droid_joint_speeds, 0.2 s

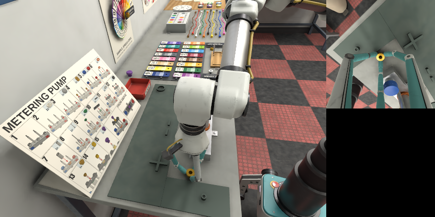R joints 113 -18 -113 83 113 -65 151, 466 281 15, 0 0 -100, 52 -85 0, 22, tips 0 -18 199, 15 8 199, -15 9 199. Torso joints 307. Base. Camera 398 582 550, 31 -68 -66, -93 -36 -7

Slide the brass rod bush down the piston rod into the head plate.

[0.13, 0.07, 0.16, 0.03, 0.09, -0.15, -0.05, 0.96, 0.000, 0.000, 0.000, 0.000, 0.000, 0.000, 0.000, 0.000, 0.000, 0.000, 0.000, 0.000, 0.00]
